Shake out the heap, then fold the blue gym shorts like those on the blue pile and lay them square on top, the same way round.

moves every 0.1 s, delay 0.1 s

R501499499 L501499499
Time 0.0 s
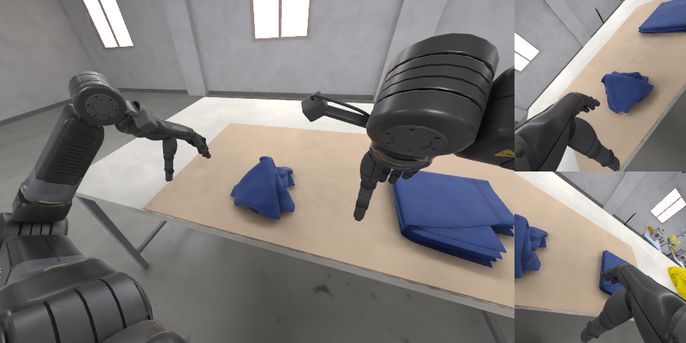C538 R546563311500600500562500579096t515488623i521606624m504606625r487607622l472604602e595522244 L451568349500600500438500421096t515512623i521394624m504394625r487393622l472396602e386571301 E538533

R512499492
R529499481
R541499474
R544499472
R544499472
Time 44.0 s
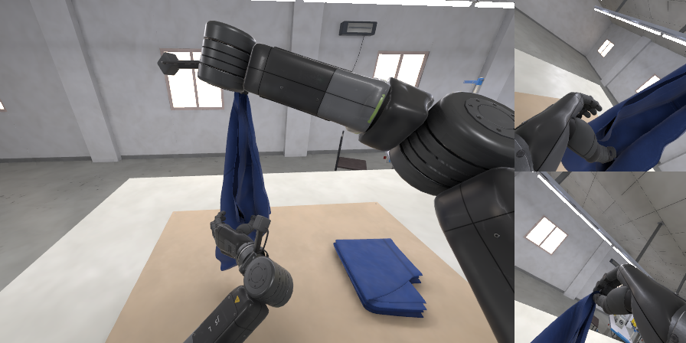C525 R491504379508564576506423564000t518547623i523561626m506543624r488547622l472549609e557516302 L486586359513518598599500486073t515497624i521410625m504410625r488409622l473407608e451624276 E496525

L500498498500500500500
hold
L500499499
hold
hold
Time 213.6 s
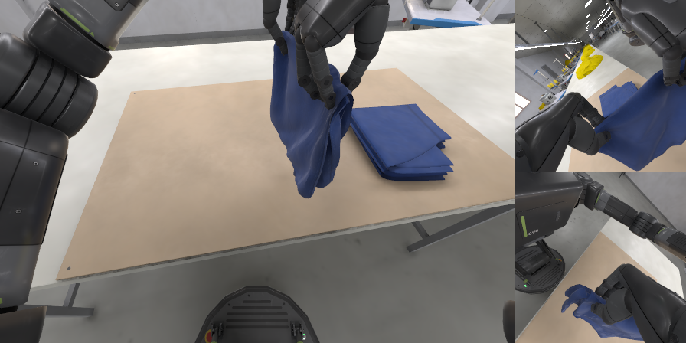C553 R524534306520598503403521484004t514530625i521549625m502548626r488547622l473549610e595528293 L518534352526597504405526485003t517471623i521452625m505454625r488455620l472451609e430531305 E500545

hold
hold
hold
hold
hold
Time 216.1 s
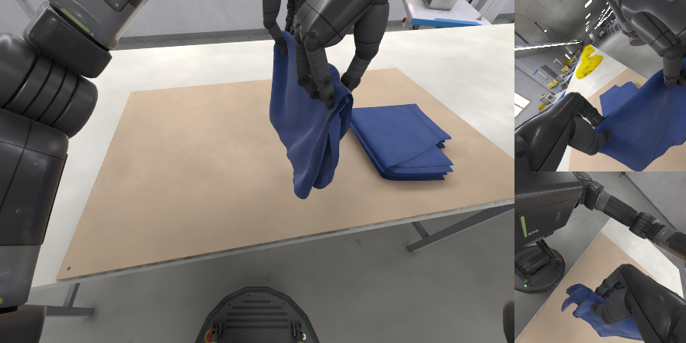C553 R524534306520598503403521484004t514530625i521549625m502548626r488547622l473549610e594528293 L518534352526597504405526485003t517471623i521452625m505454625r488455620l472451609e430531305 E500545

R499494497e493504505 L499493497e507504501
R499485496e486504507 L499483497e516507502
R499478497501500500500e482499507 L499476497e523504501
R499476498e482495505 L499477498e525499499
R499477499e484492503 L500478499e524494496
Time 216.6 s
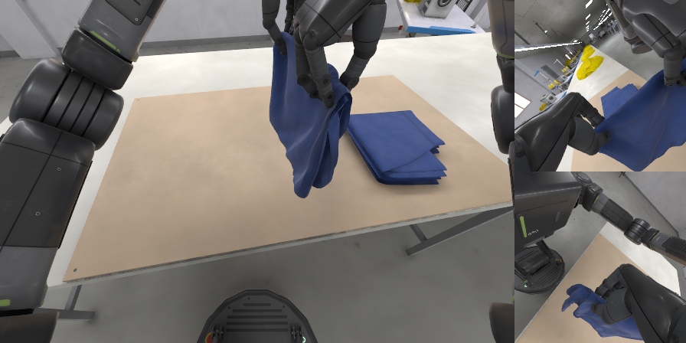C551 R524533309520598504403520484004t514530625i521549625m502548626r488547622l473549610e588535300 L518533355526596505405526485003t517471623i521452625m505454625r488455620l472451609e438539309 E500545

R499485500499500499500e489494501 L500486500e520495495
R499495501e493500501 L499496501e515503497
R499500501e496503501 L499501501e510505500
hold
L499497499500500500500
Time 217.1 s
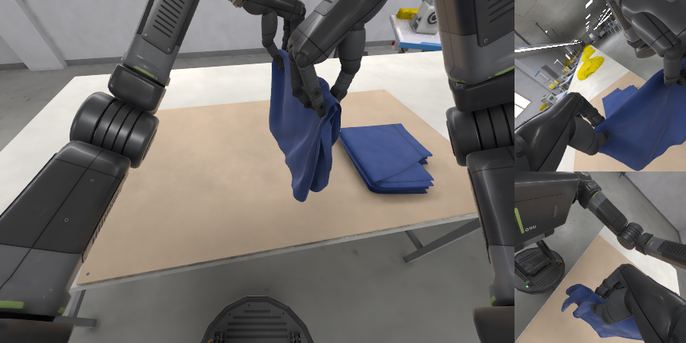C550 R524537313521598503404521484004t514530625i521549625m502548626r488547622l473549610e585541303 L518537359526597504405526485003t517471623i521452625m505454625r488455620l472451609e445547311 E500545

hold
L499497497
B501497500
B503491500
B505484500
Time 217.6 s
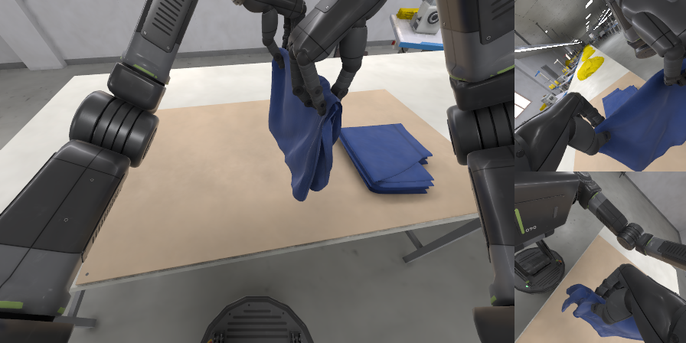C550 R524536313521598503404521484004t514530625i521549625m502548626r488547622l473549610e586541304 L518537359526596504405526485003t517471623i521452625m505454625r488455620l472451609e446547311 E500545

B507476500
B509468500
B511461500
B513456500
B515451500
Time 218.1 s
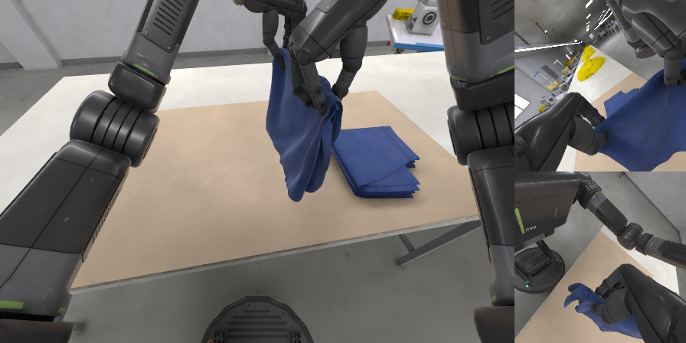C550 R524536313521598503404521484004t514530625i521549625m502548626r488547622l473549610e585541304 L518537359526597504405526485003t517471623i521452625m505454625r488455620l472451609e445546311 E500545

B517445500
B517442499
B518438499
B519435500
B520434500
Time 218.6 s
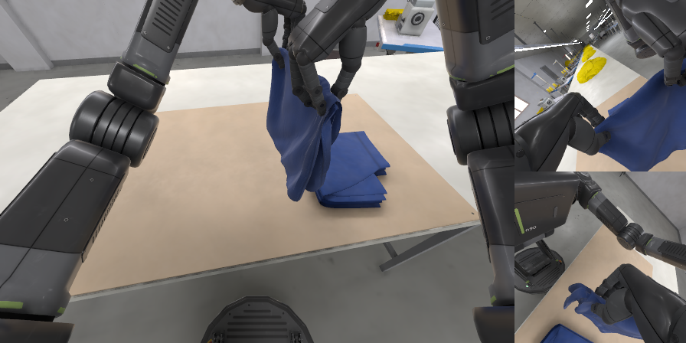C550 R524536313521598503404521484004t514530625i521549625m502548626r488547622l473549610e585540303 L518537359526597504405526485003t517471623i521452625m505454625r488455620l472451609e445546311 E500545

B520434500
B520434500
B520434500
B519436500
B518439499
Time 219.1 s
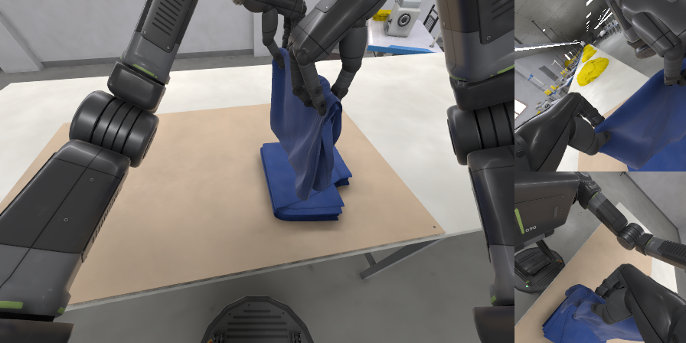C550 R524537313521598503403521484004t514530625i521549625m502548626r488547622l473549610e584540303 L518537359525597504405526485003t517471623i521452625m505454625r488455620l472451609e444546310 E500545

B517442500
B516447500
B515452500
B513458500
B510464500
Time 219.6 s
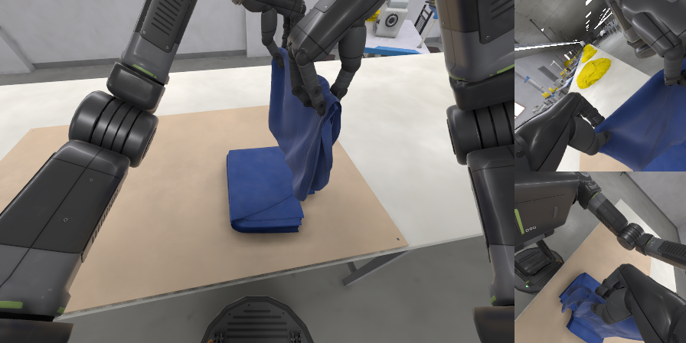C550 R523536313521598503403521484004t514530625i521549625m502548626r488547622l473549610e584540303 L517537359525597504405526485003t517471623i521452625m505454625r488455620l472451609e444547310 E500545

B508471500
B507478500
B505485500
B502492500
hold
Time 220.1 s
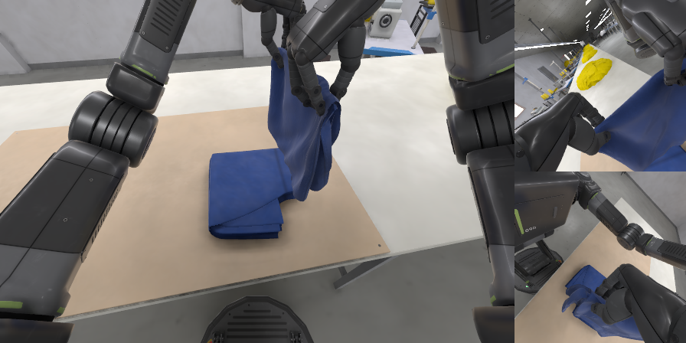C550 R523536313521598503403521484004t514530625i521549625m502548626r488547622l473549610e584540303 L517537359525597504405526485003t517471623i521452625m505454625r488455620l472451609e443547310 E500545

hold
hold
hold
hold
R500499499 L500499499
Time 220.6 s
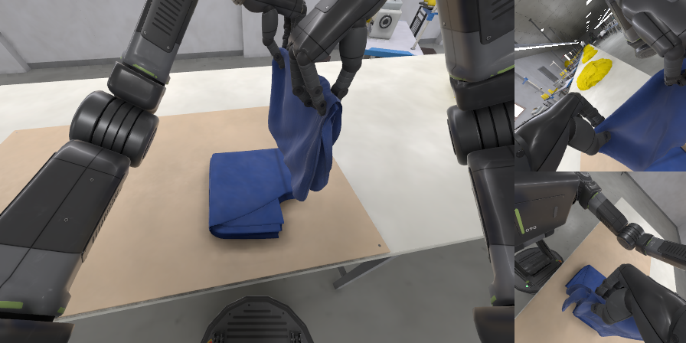C550 R524536313521598503404521484004t514530625i521549625m502548626r488547622l473549610e585540303 L518537359526597504405526485003t517471623i521452625m505454625r488455620l472451609e445546311 E500545

hold
hold
hold
hold
hold
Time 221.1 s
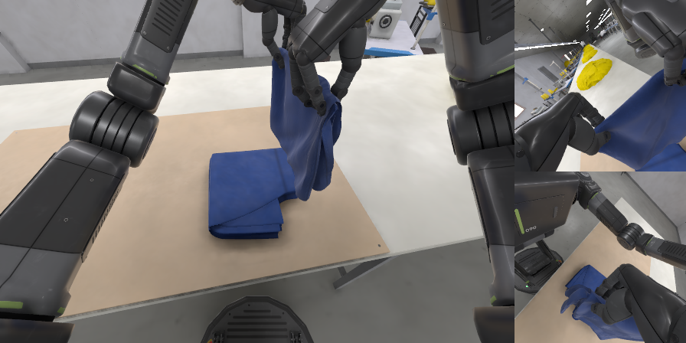C550 R524536313521598503404521484004t514530625i521549625m502548626r488547622l473549610e585540303 L518537359526597504405526485003t517471623i521452625m505454625r488455620l472451609e445547311 E500545

hold
hold
hold
hold
hold
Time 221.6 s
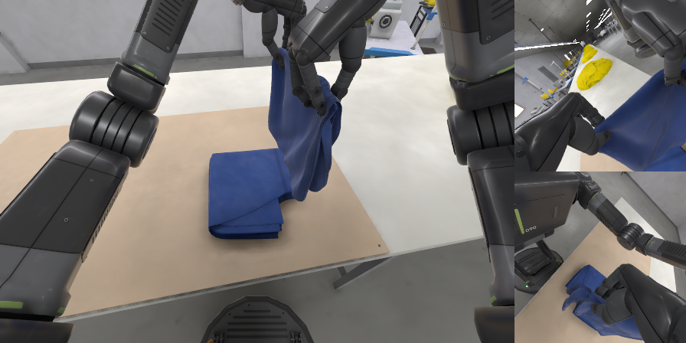C550 R524536313521598503404521484004t514530625i521549625m502548626r488547622l473549610e585540303 L518537359526597504405526485003t517471623i521452625m505454625r488455620l472451609e445547311 E500545

hold
hold
R501507503e508502497 L502507503
R503515507500501500500e515503494 L505515507
R505519509e517503493 L507519510500501500500
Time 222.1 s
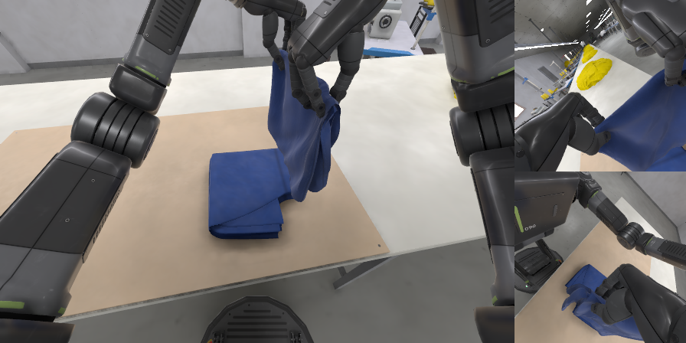C550 R524540315521598503403521485004t514530625i521549625m502548626r488547622l473549610e588541302 L519540360526597504405526485003t517471623i521452625m505454625r488455620l472451609e446548311 E500545

R505519509e518503492 L507518510
R504519509501501500500e517503492 L506519509
R504518509e515501492 L506518508500501500500
R504518509500501500500e514500492 L506518509
R503518508500501500500e513500493 L505518508e502500500
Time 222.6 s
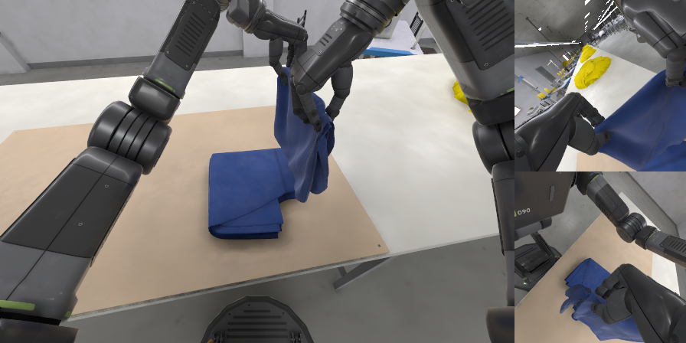C550 R527551320521598503403521486004t514530625i521549625m502548626r488547622l473549610e596542298 L523551366525597503404526486003t517471623i521452625m505454625r488455620l472451609e449551311 E500545

R501519504e508505496 L502519505
R498519500e505510498 L498518501
R496519499e503512499 L497518499
R496519499e503511499 L496519499
R496520499 L496520498
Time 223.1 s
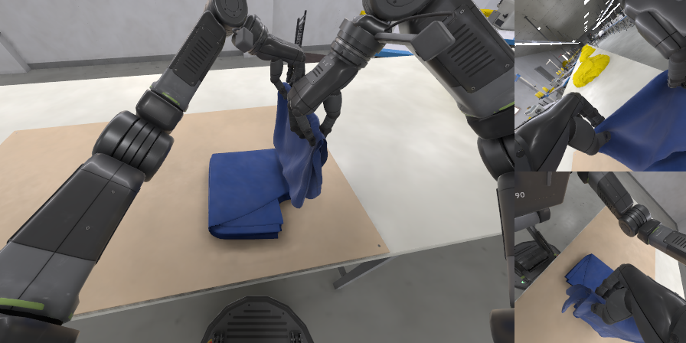C550 R527562321521598503403521486004t514530625i521549625m502548626r488547622l473549610e599546296 L523561368526597503404526486003t517471623i521452625m505454625r488455620l472451609e447557310 E500545

R495519498 L496520498
R490514498 L491515498
R485512497501501499500 L485512497501500499500
R481510496501500498500 L482509496501500498500
R481510496500500498500 L482510496500500498500
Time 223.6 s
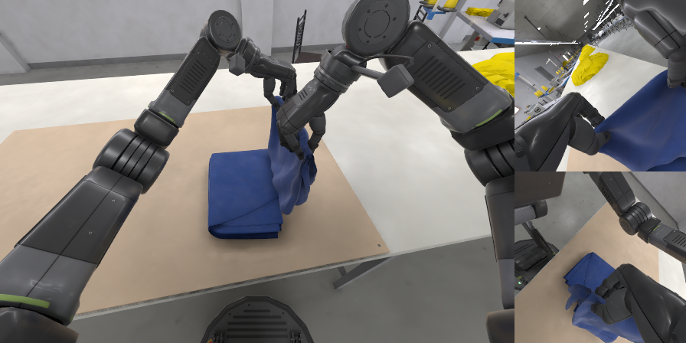C550 R521570321522597503403522487004t514530625i521549625m502548626r488547622l473549610e597550298 L518570367527596504405527487003t517471623i521452625m505454625r488455620l472451609e441565309 E500545

R482510497500500498500 L482510497500501498500
R483510497 L483510497500500498500
R482512496501500498500 L483512497500500498500
R482513496501500498500 L483513497500500498500
R481514497500500498500 L482514497500500498500
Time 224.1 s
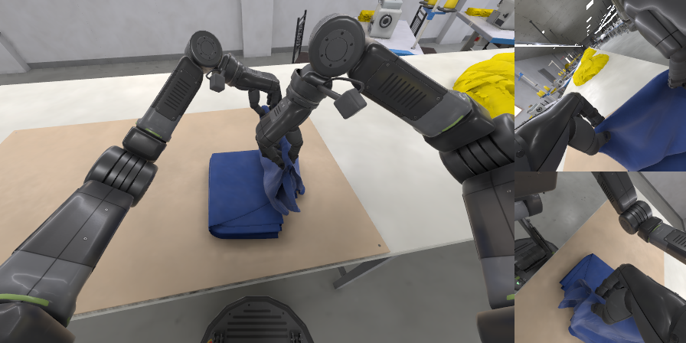C550 R512577320525597504404526487004t514530625i521549625m502548626r488547622l473549610e590552302 L509577366530595504406530487003t517471623i521452625m505454625r488455620l472451609e433573307 E500545

R481514497500500498500 L482514496500500497500
R482515496501500497500 L482515496500500497500
R483514496501500497500 L484514497501500498500
R489507497 L490508498
hold
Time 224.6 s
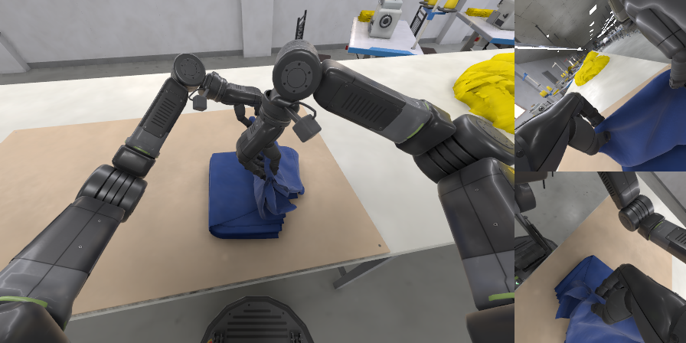C550 R504584319530595504405530487004t514530625i521548625m502548626r488547622l473549610e583554305 L501584365534594505407534487003t517471623i521452625m505454625r488455620l472451609e427581303 E500545

R501499499
hold
hold
hold
hold
R494505498501500499500 L495504498500500499500
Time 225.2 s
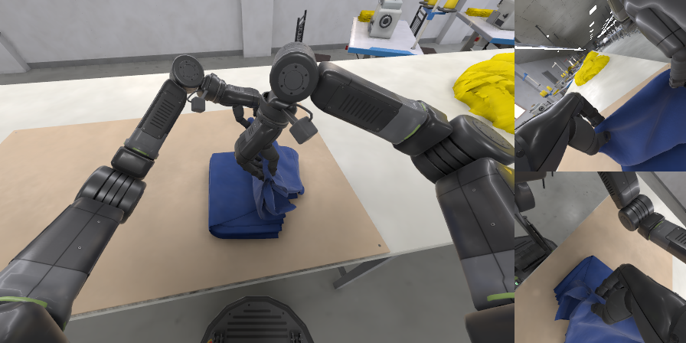C550 R504584319529596504405530487004t514530625i521548625m502548626r488547622l473549610e583554305 L501584365534594505407534487003t517471623i521452625m505454625r488455620l472451609e427581303 E500545

R488510498501500498500 L489510497500500498500
R484513497500500498500e486501504 L485514497500500497500
R484513497500501498500 L485513497501500497500
R485513497501501497500 L485513497501500498500
R485514496 L486513497500500498500
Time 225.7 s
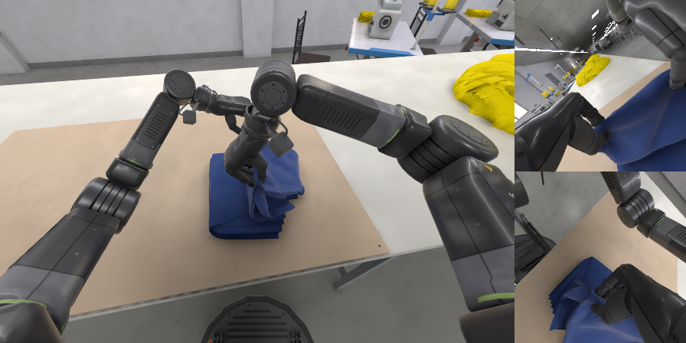C550 R497591318533594504407533488004t514530625i521548625m502548626r488547621l473549610e576556307 L495591365538592506408538487003t517470623i521452625m505454625r488455620l472451609e422587299 E500545

R485513497501500498500 L486513497500500498500
R486513497501500498500 L487513497500500498500
R486513497501500498500 L487513497501500498500
R486513497500500498500 L486513497500500498500
R486513498500500498500 L486513497500500498500e490507492
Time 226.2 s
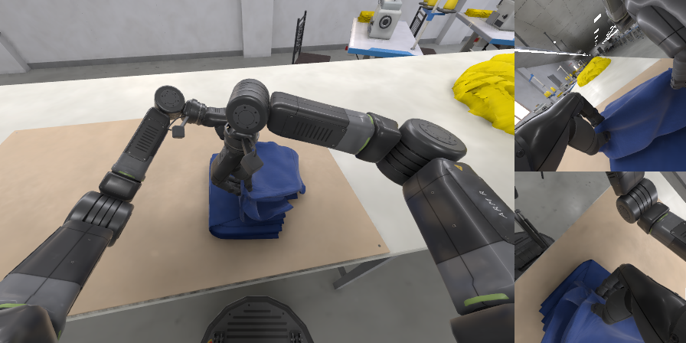C550 R489599317537593505408537488004t514530625i521548625m502548626r488547621l473549610e568558308 L487599364541591506410542488003t517470623i521452625m505454625r488455620l472451609e417592295 E500545

R486513497501500498500 L487513498500500498500e491506493
R486513497501500498500 L487513498501500497500
R486512498501500498500 L487513498501500497500
R486513497500500498500 L487513497
R487512497501500498500 L488512497500500498500
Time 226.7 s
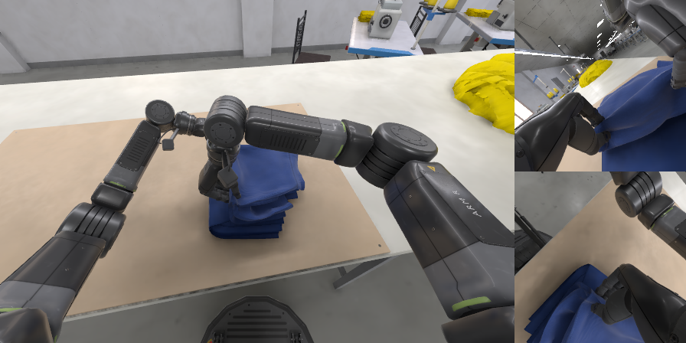C550 R481606316541591505410541488004t514530625i521548625m502548626r488547621l473549610e559561309 L480606363545589506412546488003t517470623i521452625m505453625r488455620l472451609e413596290 E500545

R492508498 L493507498
L498503499
R501499499500500500500
hold
hold
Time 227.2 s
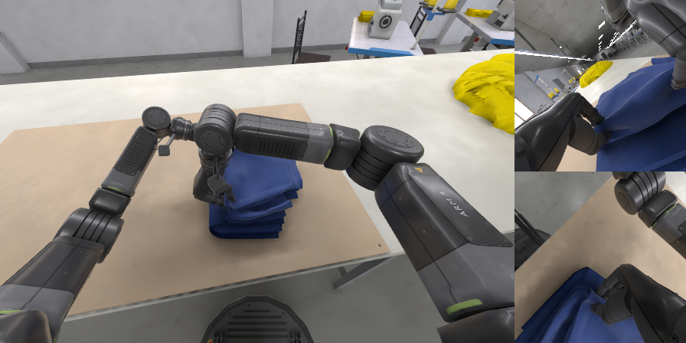C550 R479608316542591506410542488004t514530625i521548625m502548626r488546621l473549610e556561309 L478608363547588506413547488003t517470623i521452625m505453625r488455620l472451609e413597289 E500545

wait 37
R498501498500500499500 L497501498501500499500
R494503497500500498500 L493503497501500498500
R491504497500500497500 L491504497500500497500
R491505497501500497500 L491505497500500497500
R492505497501500497500 L491505497501500497500
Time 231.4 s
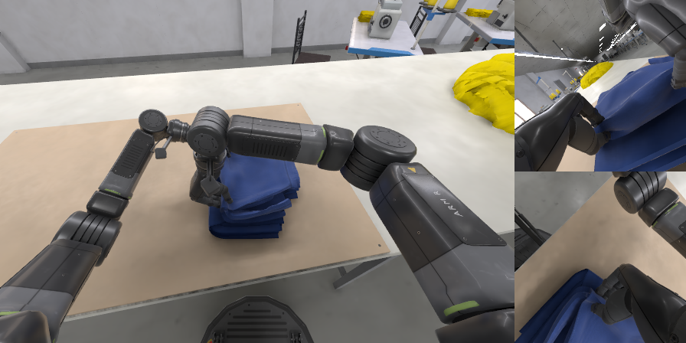C550 R476609315545589506412545488004t514530625i521548625m502548626r488546621l473549610e551561309 L475609362550586507414550488003t517470623i521452625m505453625r488455620l472451609e411598287 E500545

R493504497501501497500 L492505497501500498500
R492504497500501497500 L492506497500500498500
R492504497500500498500 L491507497500500498500
R495503497
hold
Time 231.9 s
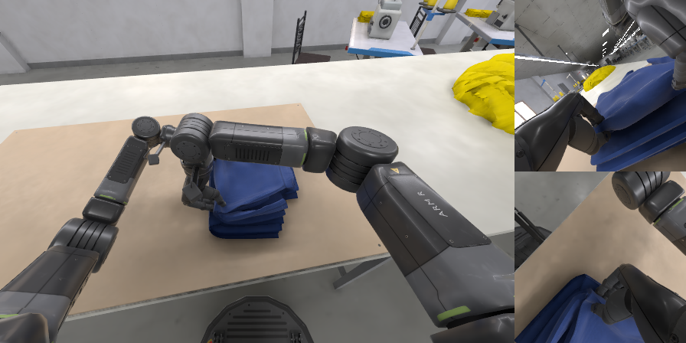C550 R472612314549587506414550488004t514529625i521548625m502548626r488546621l473549610e545562309 L471611361554584508417555489003t518470624i521451625m505452625r488454621l472451609e410600285 E500545

R501499499501500500500
hold
hold
hold
hold
R501497499t504536486i497483492r500498499l499501500 L500499499t501470489i498518491m500509495r500501499l500499500
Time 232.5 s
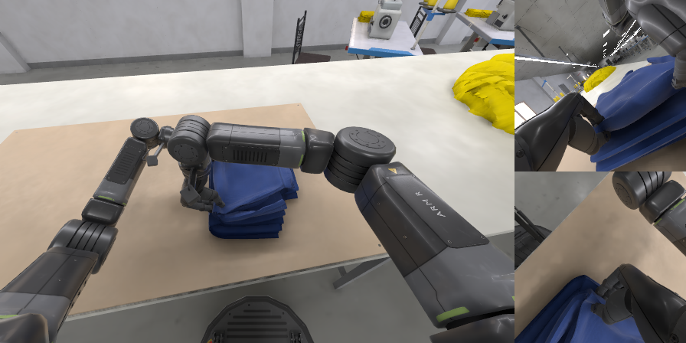C550 R472612314549587507414550489004t514529625i521548625m502548626r488546621l473549610e545562309 L471611361554584508417555489003t518470624i521451625m505452625r488454621l472451609e410600285 E500545

R501496499t503524492i499495497m502499498r500504500l499505500 L500496499t499481494i499506497m499499498r499493501l499493501
R501496499t501503498i499513500m501514500r498518501l498518501 L500496499t498500500i500488500m499485500r499480502l498481501
Rt501491500i500523500m501519500r499527502l500525500 Lt497510501i501480500m498480500r500478502l500480501
Rt501487500i499521499m502516499r501521500l501518499 L501497499500500500500t498513501i500479499m498484500r501485500l501482499
Ri499514499m501514499 Lt499511501m499487500r501492499l502492499
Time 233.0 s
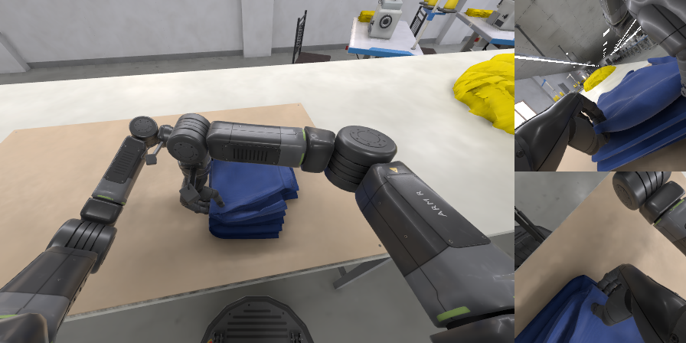C550 R472611314549587507414550489029t515524624i521569625m504566625r487572623l472572610e546561309 L470610361554584508417554489028t515476624i521432625m505433625r487432623l472430610e410600285 E500545

Rt500496500i500505500m501507500r501502499l501503499 Lt499505500i500495500m499493500r500494499l501495499
Ri500500501 Lt500503500m500497500
Rt500501500 L501500499r500498500
Ri500499500 Lt500502500
R501499500 L502500499
R502499500 L503500499
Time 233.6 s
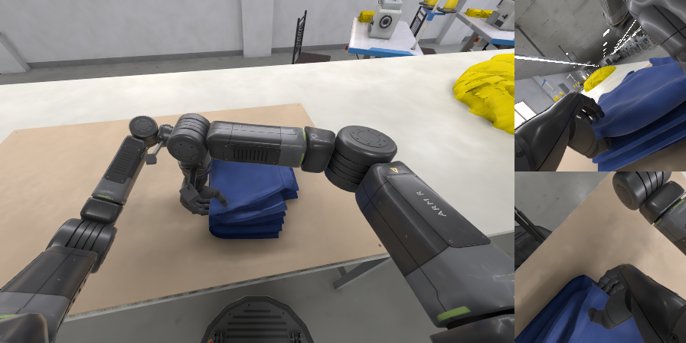C550 R472611314549587507414550489038t515520624i521573625m505574625r488574622l473575609e546561309 L471610361554584508417554489037t515479624i521427625m504427625r488426622l472425609e410600285 E500545

hold
Lt500502501
hold
L501500499
R499497499 L500497499
R497491498499500501500e497490501 L497492498500500501500
